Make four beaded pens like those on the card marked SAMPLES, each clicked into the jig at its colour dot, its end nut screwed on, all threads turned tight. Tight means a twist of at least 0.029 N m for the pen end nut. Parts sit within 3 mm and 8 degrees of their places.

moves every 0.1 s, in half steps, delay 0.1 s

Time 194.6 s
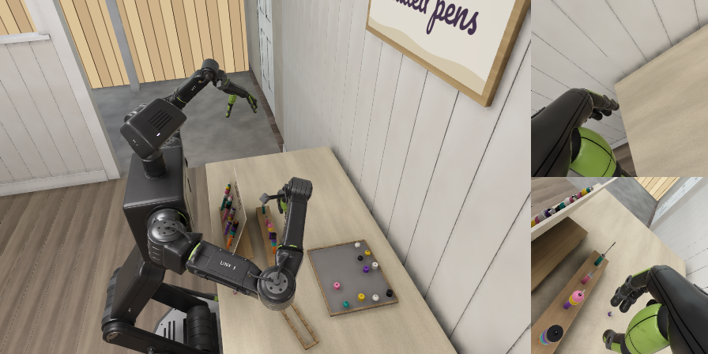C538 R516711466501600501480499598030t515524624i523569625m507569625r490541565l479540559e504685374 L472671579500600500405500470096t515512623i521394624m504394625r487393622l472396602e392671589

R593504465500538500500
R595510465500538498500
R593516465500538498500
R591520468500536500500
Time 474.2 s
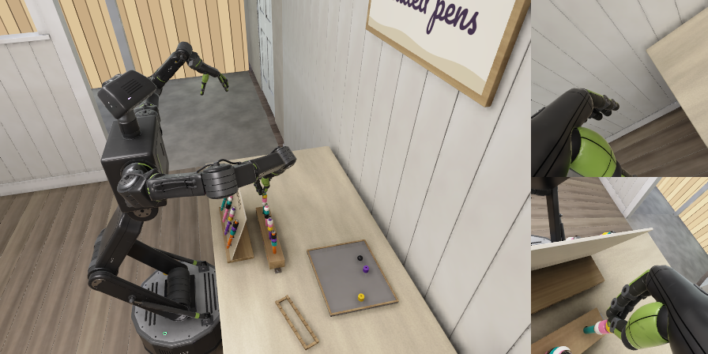C538 R492718506500600497435502576000t517542622i523551625m507556626r490543556l478542551e466650437 L436671635500600500404500471096t515512623i521394624m504394625r487393622l472396602e357671647

hold
R506500497m499492496
hold
Rt499508497i499494498
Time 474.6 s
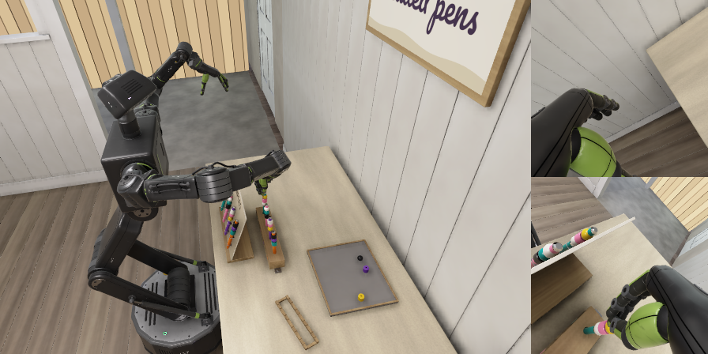C538 R492718506499600498451501587000t518542623i523551625m507555625r490543556l478542551e464649432 L436671636500600500404500471096t515512623i521394624m504394625r487393622l472396602e357671647

R507498495t498503499i500498499m499497498r500499502l500499501
R509498495500494496500t498494501i501507500m500504499r500498506l501498506
R509498495500470498500t497487502i501511501m500509500r501497507l501498505
R506500497500442500500t496486502i500513501m500509500r500498507
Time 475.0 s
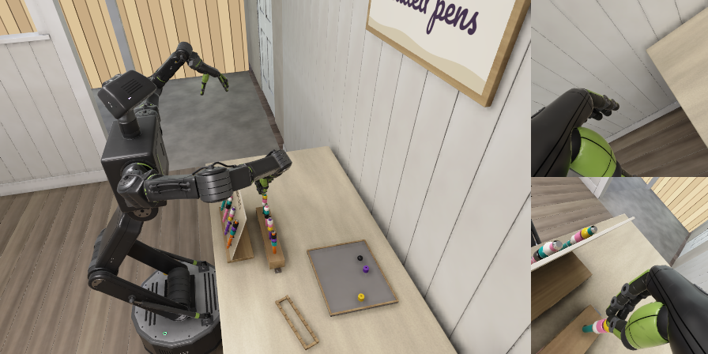C538 R493718506500600498448502586000t518541623i524554625m506558625r490541559l478540554e464649432 L436671635500600500404500471096t515512623i521394624m504394625r487393622l472396602e357671647

R502504500500416500500t497488501i500508500m500507500r500499505l500500502
R500502500502402502500t499496500i499504500m500503500r500500502
R498498498502396502500r500500502l500500502e526518592
R496498498502394502500m500499500
